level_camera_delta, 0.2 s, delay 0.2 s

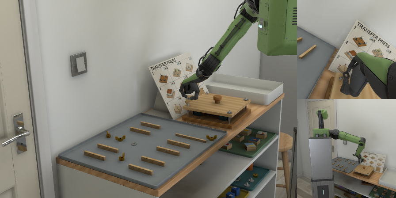R 174 665 1992, -4 100 2, -71 -4 70, 10, tips 17 29 106, 18 64 107, 6 44 66, -10 42 59. Base. Camera 766, -1 31 95, 100 2 0

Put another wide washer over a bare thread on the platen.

R497511500501499501497t499501499i501496498m500500500r500499501 B500500500
